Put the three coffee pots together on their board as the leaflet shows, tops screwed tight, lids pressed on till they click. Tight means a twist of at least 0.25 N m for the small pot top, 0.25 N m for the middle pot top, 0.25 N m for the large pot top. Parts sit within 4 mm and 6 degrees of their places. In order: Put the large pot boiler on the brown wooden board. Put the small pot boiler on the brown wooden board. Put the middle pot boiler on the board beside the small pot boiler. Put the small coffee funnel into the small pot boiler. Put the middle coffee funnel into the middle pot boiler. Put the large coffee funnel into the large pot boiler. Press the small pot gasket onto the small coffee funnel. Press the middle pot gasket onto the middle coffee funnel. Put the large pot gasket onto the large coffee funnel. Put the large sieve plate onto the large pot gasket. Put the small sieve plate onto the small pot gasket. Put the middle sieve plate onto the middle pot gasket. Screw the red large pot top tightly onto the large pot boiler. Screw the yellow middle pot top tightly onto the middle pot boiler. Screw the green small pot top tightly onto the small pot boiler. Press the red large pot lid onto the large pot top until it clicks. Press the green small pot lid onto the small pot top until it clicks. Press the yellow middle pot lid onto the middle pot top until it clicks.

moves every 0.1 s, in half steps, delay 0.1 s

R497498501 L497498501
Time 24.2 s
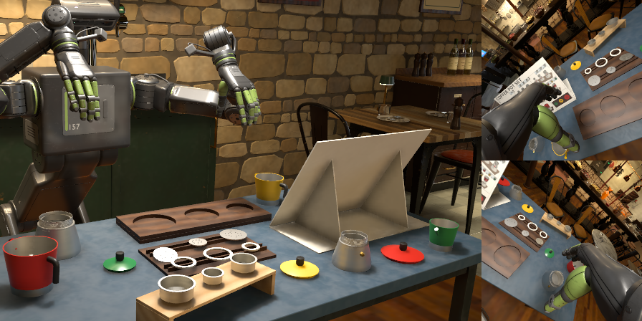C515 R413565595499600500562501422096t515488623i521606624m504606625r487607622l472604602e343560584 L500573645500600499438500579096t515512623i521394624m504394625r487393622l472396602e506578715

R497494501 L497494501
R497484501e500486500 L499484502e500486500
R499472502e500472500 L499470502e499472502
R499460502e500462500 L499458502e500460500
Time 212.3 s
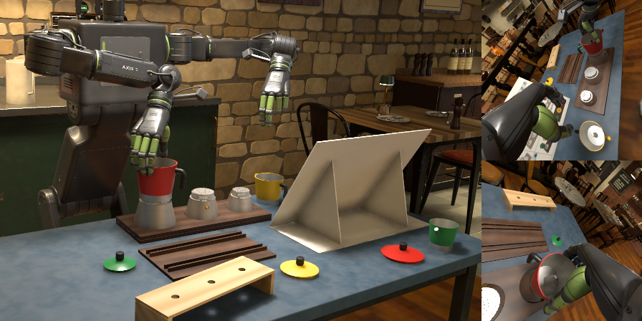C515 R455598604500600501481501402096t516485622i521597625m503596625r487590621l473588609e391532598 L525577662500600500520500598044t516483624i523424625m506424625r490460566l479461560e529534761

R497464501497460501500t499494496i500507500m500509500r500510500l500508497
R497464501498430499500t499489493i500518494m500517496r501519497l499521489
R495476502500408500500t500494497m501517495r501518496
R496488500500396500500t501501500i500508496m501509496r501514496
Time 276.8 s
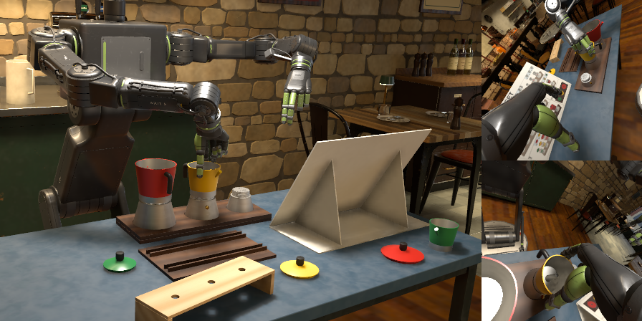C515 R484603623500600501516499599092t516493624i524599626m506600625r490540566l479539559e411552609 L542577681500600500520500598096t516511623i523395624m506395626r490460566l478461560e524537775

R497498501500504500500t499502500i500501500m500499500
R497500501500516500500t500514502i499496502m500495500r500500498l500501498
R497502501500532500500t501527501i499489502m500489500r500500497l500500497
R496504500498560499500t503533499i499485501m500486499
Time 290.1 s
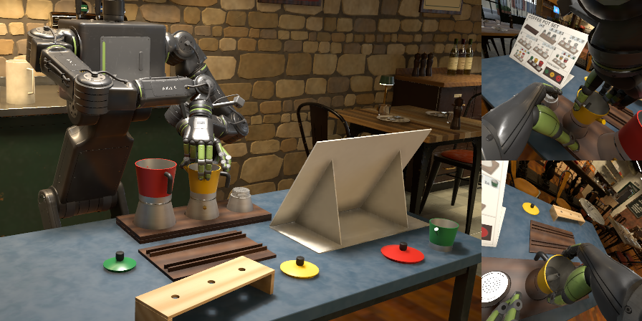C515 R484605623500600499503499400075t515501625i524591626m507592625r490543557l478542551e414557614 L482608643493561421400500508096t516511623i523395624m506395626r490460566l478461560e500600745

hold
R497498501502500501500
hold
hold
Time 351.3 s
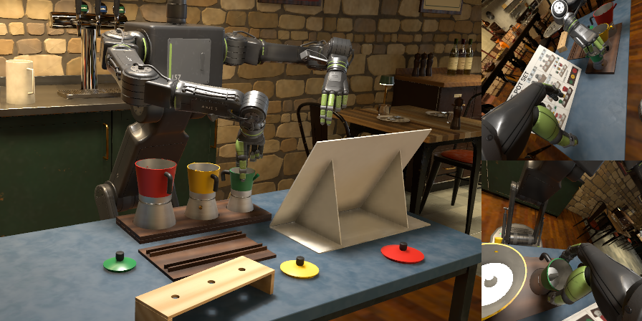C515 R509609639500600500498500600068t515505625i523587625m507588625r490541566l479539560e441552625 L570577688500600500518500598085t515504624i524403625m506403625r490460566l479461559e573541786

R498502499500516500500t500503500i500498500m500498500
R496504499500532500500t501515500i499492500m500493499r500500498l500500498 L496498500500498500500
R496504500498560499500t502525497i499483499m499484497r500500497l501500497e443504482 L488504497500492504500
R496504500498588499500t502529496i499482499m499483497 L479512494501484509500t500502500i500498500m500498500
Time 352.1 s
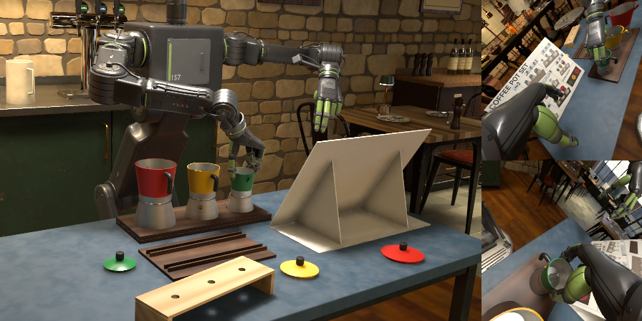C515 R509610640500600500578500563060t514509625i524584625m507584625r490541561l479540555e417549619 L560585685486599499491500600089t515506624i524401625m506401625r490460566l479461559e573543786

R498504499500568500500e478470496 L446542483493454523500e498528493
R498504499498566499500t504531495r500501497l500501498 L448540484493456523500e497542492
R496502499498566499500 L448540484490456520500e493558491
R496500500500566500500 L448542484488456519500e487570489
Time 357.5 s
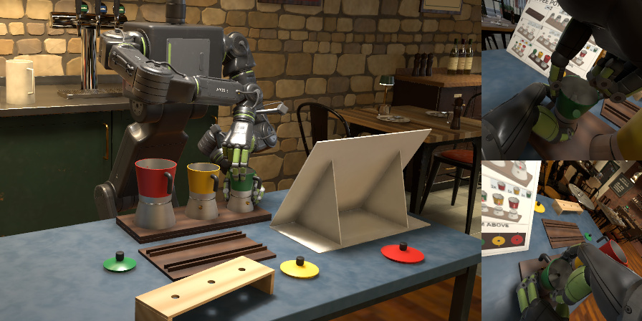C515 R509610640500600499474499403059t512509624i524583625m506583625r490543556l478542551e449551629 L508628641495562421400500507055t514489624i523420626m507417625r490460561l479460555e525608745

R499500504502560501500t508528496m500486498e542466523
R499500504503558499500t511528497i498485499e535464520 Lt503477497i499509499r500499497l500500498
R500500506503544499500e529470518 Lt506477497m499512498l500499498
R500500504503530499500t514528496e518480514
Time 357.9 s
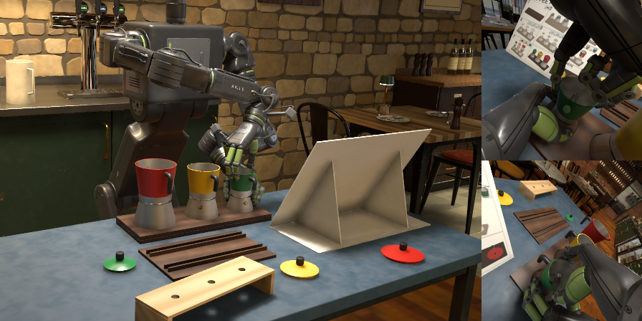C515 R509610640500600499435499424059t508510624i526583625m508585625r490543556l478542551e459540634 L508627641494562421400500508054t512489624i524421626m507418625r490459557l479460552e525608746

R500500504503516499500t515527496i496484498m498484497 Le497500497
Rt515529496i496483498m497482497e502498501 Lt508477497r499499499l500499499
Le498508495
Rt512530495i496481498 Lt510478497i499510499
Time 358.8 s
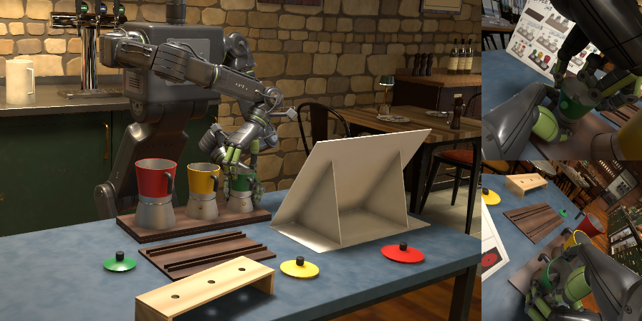C515 R509610640499600499431499427060t514509625i525584625m507585625r490543556l478542551e460538635 L508627642494562422400500508053t512488624i524421626m506419625r490457556l478458551e526608746

R500500504503494499500t499497500i500503500m500503500
R500500504503486499500t500495500i500504500m500504500 Lt511478497
R500498504500472500500t501487500i499511500m499512500r500498503l500499501
R499496502500458500500t501489500i498512500m499513500r500498506l501498505
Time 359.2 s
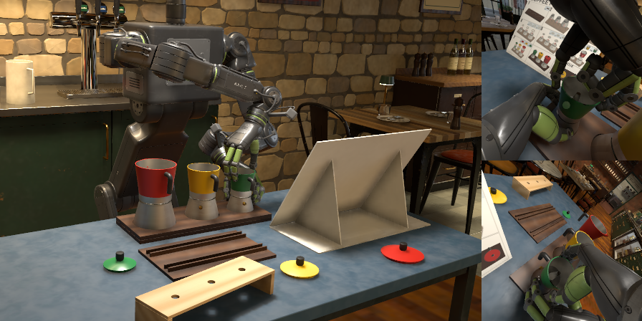C515 R509610640500600500437500422069t513506625i525589625m507589626r490543556l478542551e460538634 L509627642494562422400501508053t514488624i524421626m506419625r490457556l478458551e526608746

R498496499500462500500i498510499m499507499r500499505l500499504
R497498497500474500500t501503500i499495500m500495500r500499508l501498507
Rt501510500i500488500m500489500
R500498500i500487500m500488500
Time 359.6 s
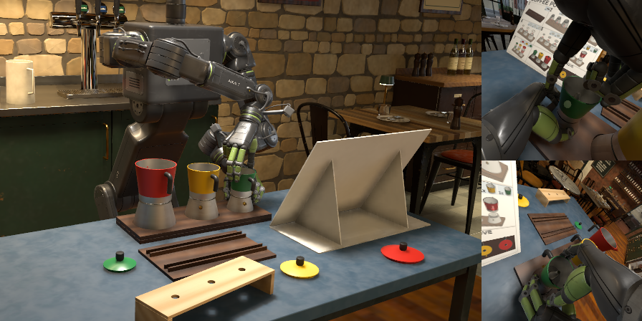C515 R509610640500600500458500409078t515500625i523593625m506593626r490540565l479539558e457536632 L509627642494562421400501508053t515488624i524421626m506420625r490457556l478458551e525608746

R499498502500502500500t500509500i500488500m500488500
R499498502500504500500t500509499i500501500m500489500
R499498502500508500500t500501500i500498501m500499500r500500499
R499498504501512498500t500508500i499494500m500496499r500501498l500501499
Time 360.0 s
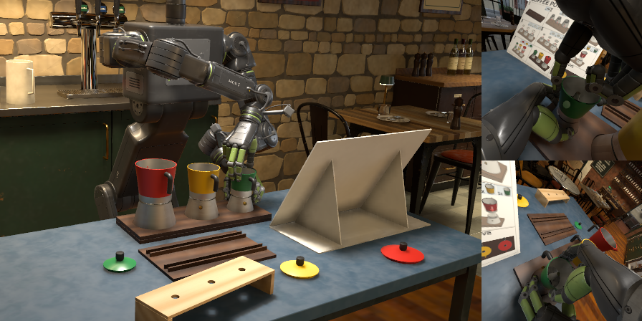C515 R509610640499600500456499410063t515509625i524588625m506586626r490540566l479539559e457536632 L509627642495562422400501508053t515488624i524421626m506420625r490457556l478458551e525608746

R499498502501524498500t501520498i499486499m500489497r500500497l501500497
R499500502500536500500t502528496i499483499m500485497r500500497
R499500502500540500500r500500497l501501497
R499498504500540500500t507531494i498481498m499481497r500500497l501500497
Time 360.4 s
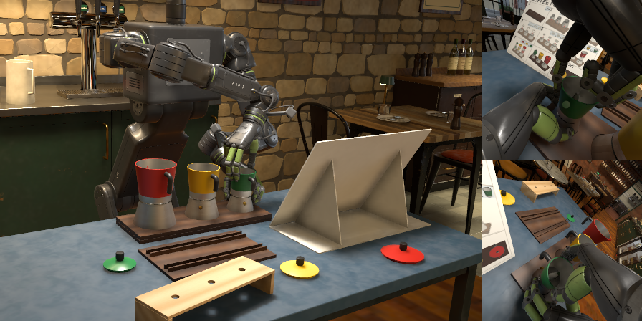C515 R509610640500600500439500421059t510512624i525585625m507586625r490540563l479539557e459538634 L509627642495562422400501508053t515488624i524421626m506420625r490457556l478458551e525608746

R499498504502534501500t511531494m498481496r500500497e513506511
R499498504502524501500t514530494i496482498r500500497l500500498 Le495500496
Rt516530494r500501497l500500498
hold
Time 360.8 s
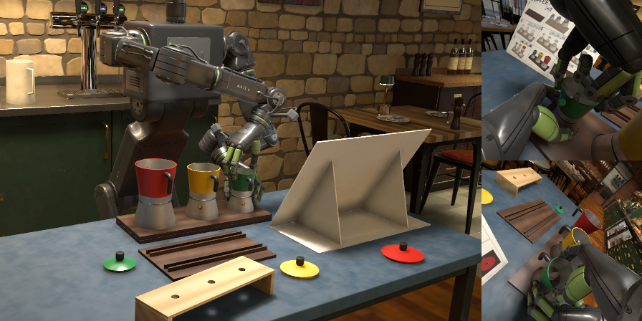C515 R509611640499600500425499434058t509512624i526585625m508586625r490540560l479539554e461540635 L509628642494562421400501508052t515488624i525421626m505420625r490457556l478458551e525607746

Rt514529494r500501498l500501498 Lt509478497i497510498
Rt513528495i495482498m498483497r500501498
Rt514526495i495483498
Rt514525496i495484498m498484497r500501499l500501499
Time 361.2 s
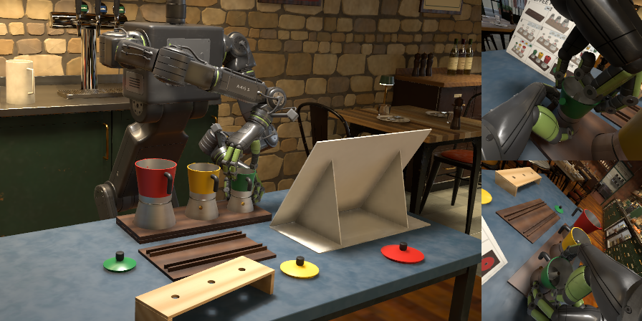C515 R509610640499600500425499434059t511512624i526585625m507585625r490541557l479540552e461540635 L509627642494562422400501508052t515487624i523421625m505420625r490457556l478458551e526608746

Rt511520498i497487499m499487498l500501500 Lt508483498i499508499m500507498
R499496504t504508500i499495500m500495500 L498502495499498502500t503493500i500503500m500503500
R499494504501504498500t499499500i500501500m500501500r500499500l500499501 Lt500501500i500499500m500499500
R499492502501502498500t499497500i500503500m500503500l500499500e504486501 L499500502t500503500i500497500m500497500
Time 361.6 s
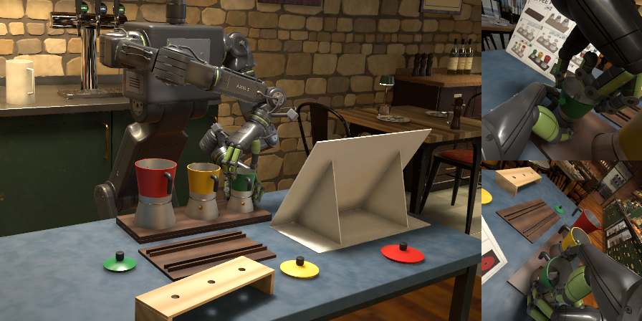C515 R509610640500600500425500433060t512511624i526586625m507586626r490542557l478541551e461540635 L509627642493562422400500509053t515488624i524420625m505420625r490457556l478458551e526608746

R499488502500500500500t500495500i500504500m500505500e506476502 L499498514500496500500t500505500i500495500m500495500
R499482502t502483499i499510500m500514499r500499502l501499503e505478504 L499492534t500515500i500484500m500484500r500501504l500501501e498500506
R499478504t503486499i498511500m500515499r500499506e501480503 L499486551t500516500i500483500m501484500l501502505e512504535
R499478504t503491500i498509500m500507500e500482500 L500486565500498500500t500512500r500503504l500502504e513504548
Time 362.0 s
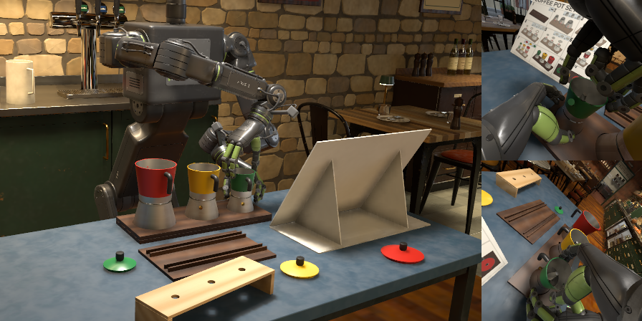C515 R509608640500600500425500433080t512501624i525594625m507596625r491540558l479540553e461536636 L509627646495562422400500507074t515498624i524409626m505409625r490458558l478459551e526608749

R499478504t502499500i499501500m499498500l500500505e500486500 L503486570t500504500i500496500r500501505l501502504e516502553
R497478501i500497500r500500502e500484500 L503488570r500501505l500501504e517500554
R498480499r500500502e501480503 L503490568l501500504e519498557
R498484499t500501500i500499500m500499500r500500502l500500502e503478503 L502492555e515496544
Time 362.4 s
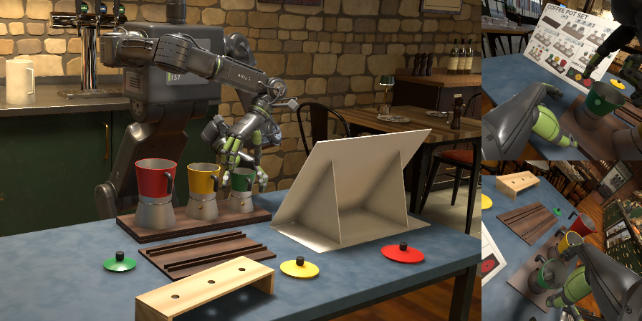C515 R509603640500600500425500433086t515496624i524597625m506597625r491540563l479539558e461531636 L510624663495562422400500506089t515506624i524401626m506401625r490460565l478461558e531608763

R497490501r500500502e501484503 L499494536r500500502
R497494501e503490503 L497498518r500500501l500500501
hold
hold
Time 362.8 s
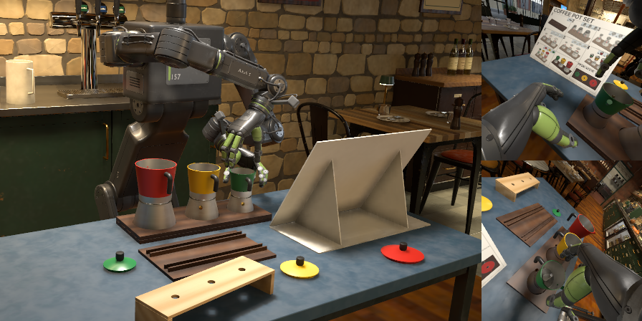C515 R509602640500600500425500433085t515497624i524597625m506597625r491540565l479539559e461528636 L510624668495562422400500506089t515506624i524401626m506401625r490460566l479461559e532608767

hold
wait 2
R497496501500496500500
R497494501500488500500
R498494499500466500500
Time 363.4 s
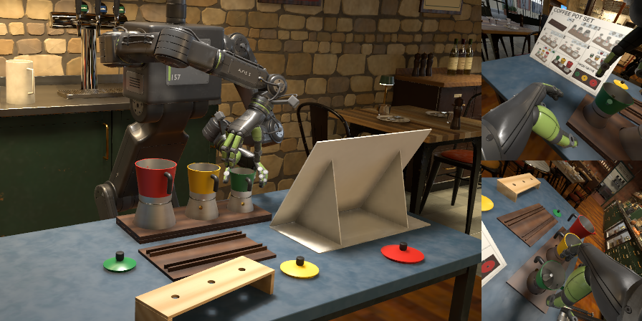C515 R509601640500600500427500432085t515497624i524597625m506597625r491540565l479539559e461528636 L510624668495562422400500506089t515506624i524401626m506401625r490460566l478461560e532608767

R498494499500438500500
R498496499500414500500
R498498499500400500500e452464475
R496498499500394500500
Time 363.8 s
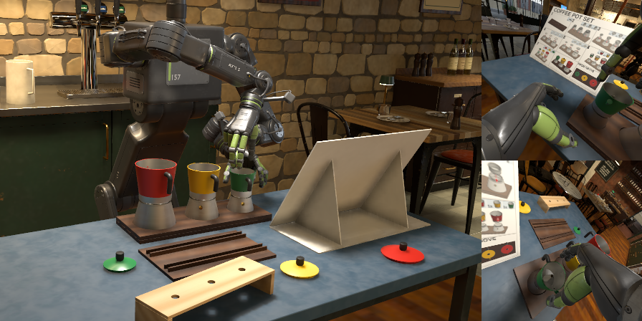C515 R509601640499600500480500402085t515497624i524597625m506597625r491540565l479539559e454522632 L510624668495562422400500506089t515506624i524401626m506401625r490460566l478461560e532608767

R496498500500392500500
R497500501500392500500e419478466
R498500499500392500500
R498498499500392500500e405492469
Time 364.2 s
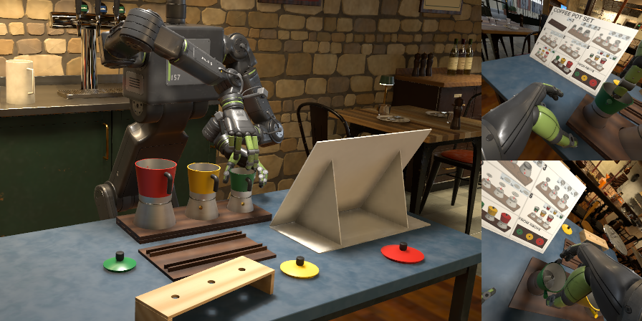C515 R509601640499600500558500419085t515497624i524597625m506597625r491540565l479539559e437518625 L510624668495562422400500506089t515506624i524401626m506401625r490460566l478461560e532608767

R496500499501394498500e416490480
R498500499501406498500 L499498502
R497498501502418501500
R499498502502428501500
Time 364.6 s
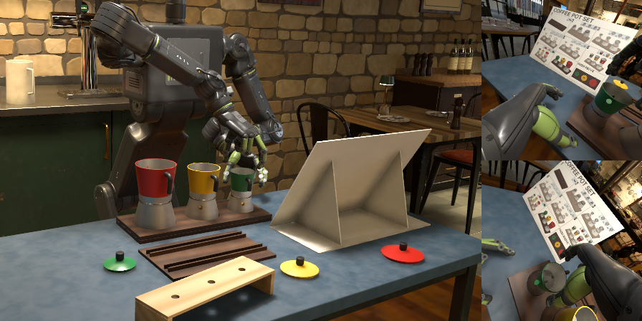C515 R509602640499600500596500471085t515497624i524597625m506597625r491540565l479539559e425515622 L510624668495562422400500506089t515506624i524401626m506401625r490460566l478461560e532608767

R503496499501446498500
R503496497501460498500e521466517
R501498498500466500500
R500498500498468499500
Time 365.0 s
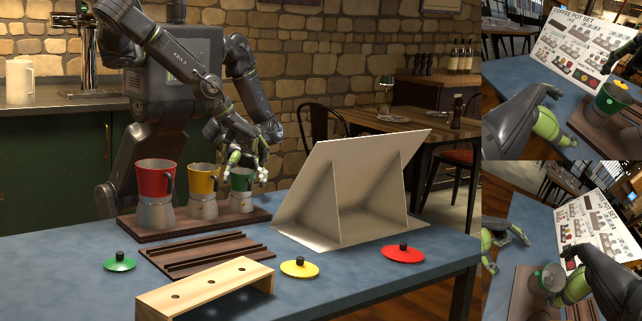C515 R509601639500600500600500510085t515497624i524597625m506597625r491540565l479539559e426507625 L510624668495562422400500506089t515506624i524401626m506401625r490460566l478461560e532608767

R499500504500468500500e463578468
R497500501500466500500
R498500499500456500500e478592479
R499498502500440500500e485606483
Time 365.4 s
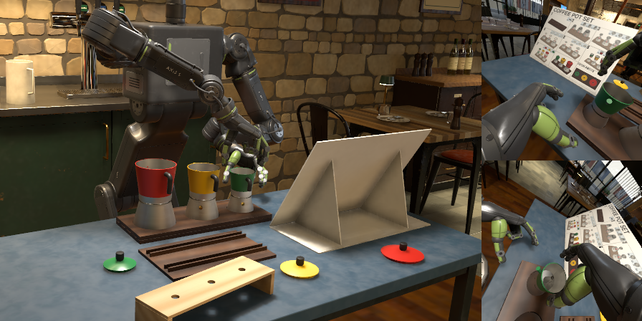C515 R509602639500600500594500535085t515497624i524597625m506597625r491540565l479539559e420519621 L510624668495562422400500506089t515506624i524401626m506401625r490460566l478461560e532608767

R497498501500430500500e507598492
R499498502500438500500
R500498504500454500500
R501496503500474500500
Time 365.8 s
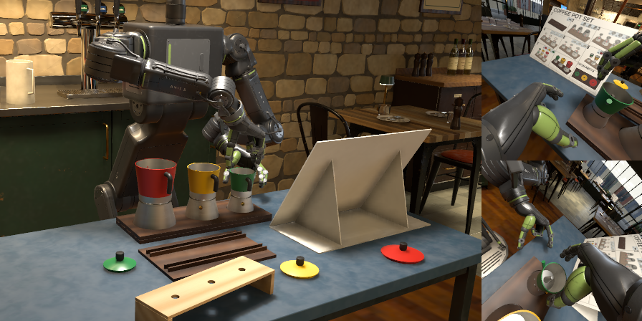C515 R509602639500600500566500575085t515497624i524597625m506597625r491540565l479539559e422539619 L510624668495562422400500506089t515506624i524401626m506401625r490460566l478461560e532608767

R499498502
hold
hold
hold
hold
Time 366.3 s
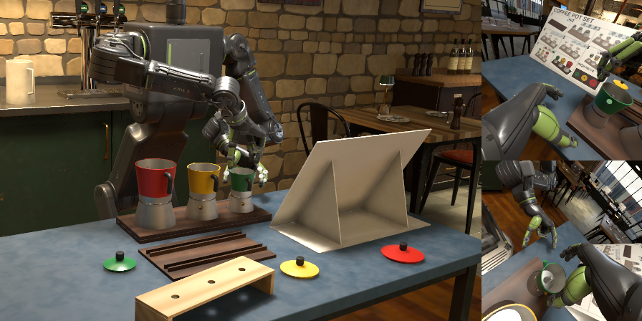C515 R509602639500600501563500577085t515497624i524597625m506597625r491540565l479539559e423539619 L510624668495562422400500506089t515506624i524401626m506401625r490460566l478461560e532608767

hold
hold
R501498503
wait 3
R499502502
R499506502498500499500
R499514502
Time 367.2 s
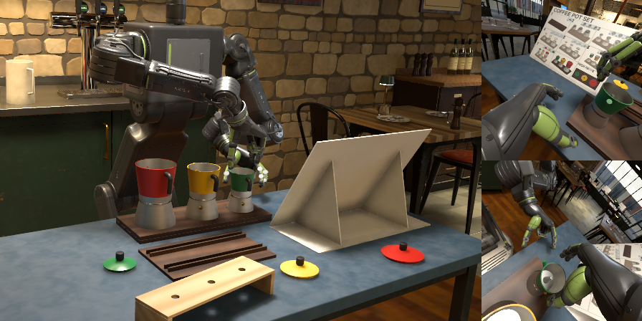C515 R509602639500600500563500577085t515497624i524597625m506597625r491540565l479539559e423540619 L510624668495562422400500506089t515506624i524401626m506401625r490460566l478461560e532608767

R499520502
R499524502
R499526502 L500498500
R499520502 L498500488
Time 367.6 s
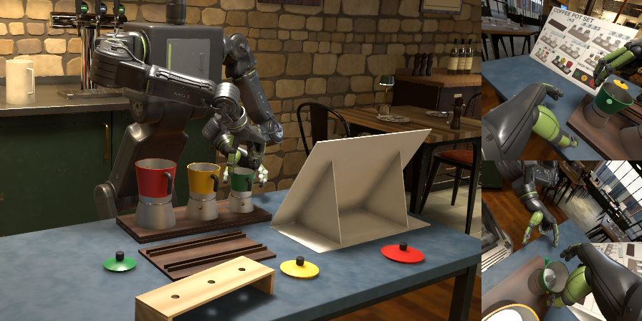C515 R509607639500600500563500577085t515497624i524597625m506597625r491540565l479539559e424543619 L510624668495562422400500506089t515506624i524401626m506401625r490460566l478461560e532608767

R499512502t500507500i500494500m500494500 L498502473
R500504500500502500500t500513500i500488500m500488500 L496506449
Rt500513500m500488500 L495510429
R497498501498504499500t500512500i500489500m500488500 L494510427e482498437
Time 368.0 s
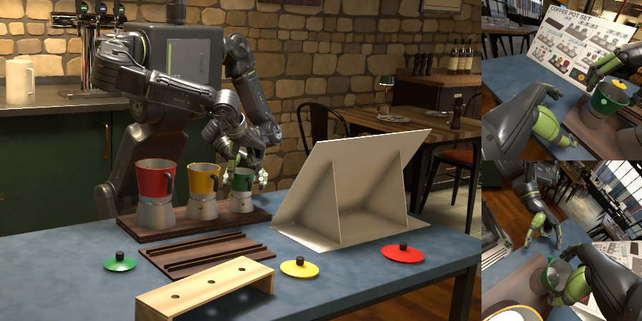C515 R509610639500600500564500577074t515503624i524591626m506592625r491540565l479539559e424544619 L510625662495562422400500506089t515506624i524401626m506401625r490460566l478461560e530609762

Rt500503500i500501500m501500500 L494508433e485494440
R499496504500502500500t501515499i499495500m500496499r499501499l500500498 L496506440e484494447
Rt502528497i499489500m500489498r500500497l501500497 L495506447e483496455
R500496504t503534494i499484499m499485497 L498504463e487496467
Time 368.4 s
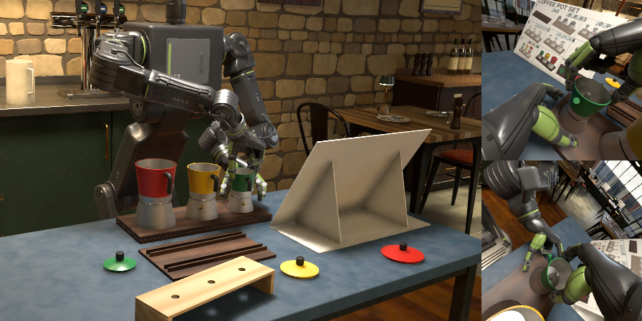C515 R509610639500600499565500576062t515509624i524586626m507586625r490540565l478539559e423543619 L509627646495562422400500506089t515506624i524402626m506401625r490460566l478461560e526608749

Rt503532494i499484499r500500497l501501497 L498500478t500494500i500505500m500506500e493496480
Rt503534492i498480497m500481496r500500497 Lt500488500i500511500m500512500e499496491
Rm500481496l500500498 L500498500498502499500t500488500m500512500
Rr500500497l500500498 Lt500489500i500510499m500512500
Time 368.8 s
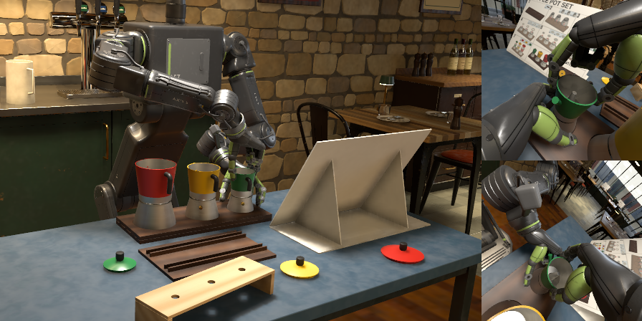C515 R509610639500600500565500576059t515511624i524586625m506585625r490540561l479540555e424543619 L508628640495562422400500506073t515497625i524409626m506409625r490460566l478461560e524607744

Lt500489500i500510500m500512500
Rt503533494i499483499m500484497r500501497l500501498 Lt500489500i500511500m500507500
Rt502530494i499484499m500485497l500501498 Lt500495500i500501500m500502500
Rt502528495i499486499m500487497 Lt501482498i499504499m500508498r500500498l501500498
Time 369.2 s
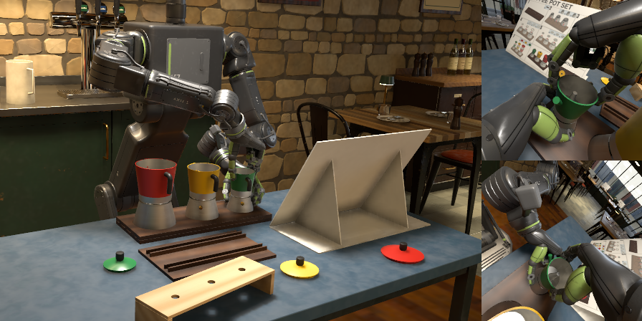C515 R509610639500600500565500576059t515510624i524585625m506584625r490540558l479540553e424543619 L508628640495562421400500507058t515491625i524419626m506416626r490460566l478461560e524607744

Rt502526496m500488498r499501499l500501499 Lt502469494i499511498m500515496r500500497
Rt502525496i498487499l500501499 Lt502466493i499514498m500517496l501500497
Rr499501499 Lt503465492i499517498m499521495r500500497l501500497
Rr500501499 L502498505t502465492m499522495r500500497
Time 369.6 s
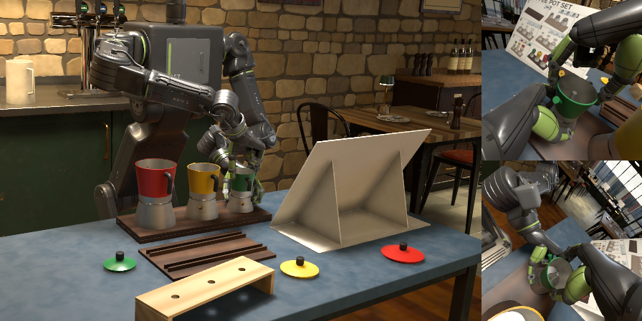C515 R509610639500600500565500576060t515510624i524585625m506584625r490541557l478542551e424543619 L508628640495562421400500507055t515488624i524419625m507416625r490460563l479461557e524607744

R500494504r500502499 Ll500500498
Rt502527496i499486499m500487498 Lm499521495r500500497l500500498
hold
Ri499485499 Lt502464491r500499497l500499498
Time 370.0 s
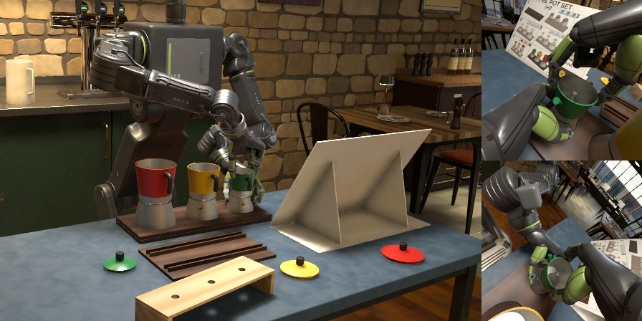C515 R509610639500600500565500576060t515510624i524585625m506585625r490543556l478542551e424543619 L508628640495562421400500507055t515489625i524420625m506417625r490460559l479461554e525607745

Rt502528495m499486497
R499494502500504500500
R499494502500512500500t503529495 Lr500499498l500499498
R499494502500528500500
R499494502498544499500e478476496
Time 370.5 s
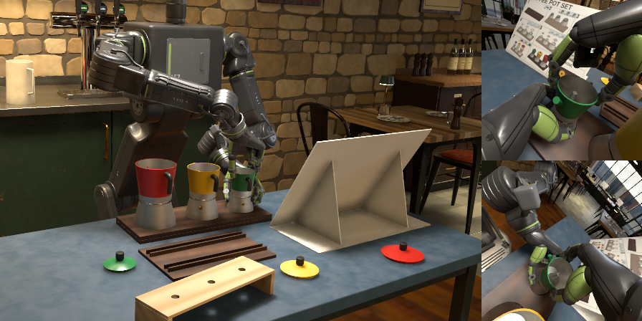C515 R509610639500600500568500573059t513510624i524585625m506585625r490543556l478542551e423543619 L508628640495562421400500507055t515488624i524420625m506417625r490459558l479460552e524607745

R499496502498554499500 Lr499499499l500499499
R502494501500558500500t510529495m499484497e486456499
R502494501501550498500t513527496i496486499m499485497 Lt505466492r500498499
R502494501498536499500t516526496
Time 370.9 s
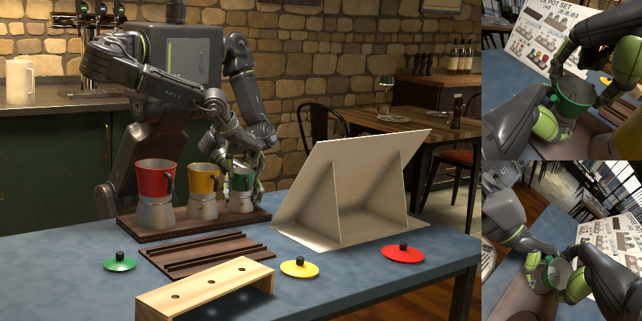C515 R509610639500600500591500541058t507511624i526584626m507585625r490543556l478542551e418535618 L508628640493561421400500509054t511487624i525420626m507415626r490458556l478458551e525607745

R501494503500524500500 Lt508468493r500499500
Rt518525497m499488498
Rt515524497i496486499m499492499
Rt515523497i496487499 Lt510468494i497515498
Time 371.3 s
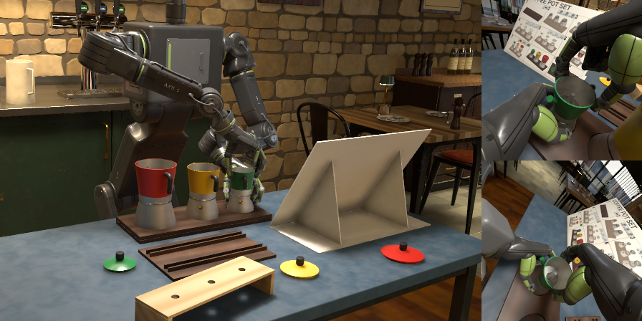C515 R509610639501600500596500529057t511511624i525585626m506582625r490543556l478542551e418533618 L508627640493561421400500509054t511487624i525420626m507415626r490457556l478458550e525607745

Rt515523497m500493499
Rt515522497
Rt516522497
R498498506499500502500t516523497 Lt505483498i499507499m499511498
R498498506499492502500t515524496m499492498 L502504501502498501500t500499500i500499500m500499500
R498498506502486501500 L502504505t500502500i500497500m500498500
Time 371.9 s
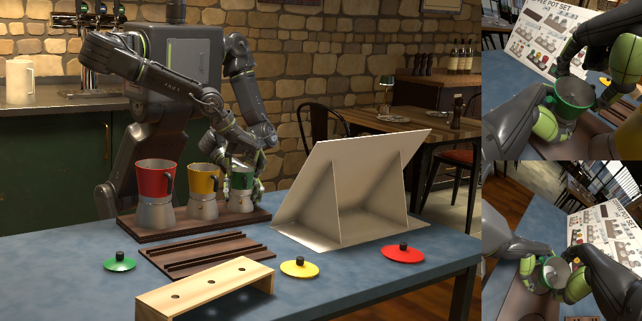C515 R509609639500600499595500530057t513511624i524585626m506582625r490543556l478542551e418533618 L508627640493561421400501509055t511488624i524420626m507415626r490457556l478458550e525607745

R498500506502484501500t512525496i498485499 L503502514502494501500t500504500i500496500m500496500
R500500506500486500500t506527495i498484498 L504496529t501510500i500490500m500490500r500501502l500501501
R500500506500488500500t501527495i499483498e506504500 L505490547t502518499i499484500m499483499r500504504l501502505e501502513
R500500506500488500500t499526495 L506488562497498501500t503514500i499486500m499490499r500501505l500502504
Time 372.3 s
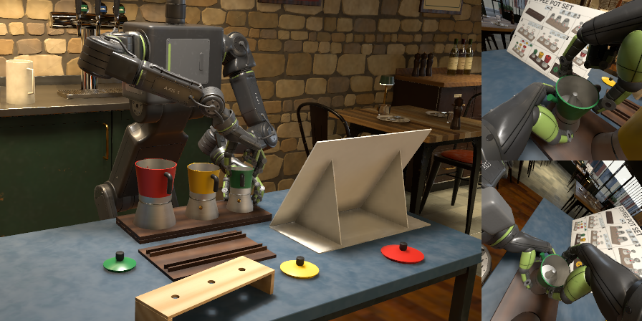C515 R509609639500600499591500541056t523512624i522586626m505579624r490543556l478542551e418535618 L508627643494562422400500507065t512494624i525415626m507411626r490457556l478458551e526608747

R500500504500482500500t498525496 L505488571497498501500t502507500r500501503l501502506
R499500504502474501500t497524496m501495499 L503488574t501499501r500499505
R499500504502462501500 L502486576m500501500l501500504
R499500504500458500500t495523497i501484499m501496500 L504488566l500500502e521492551
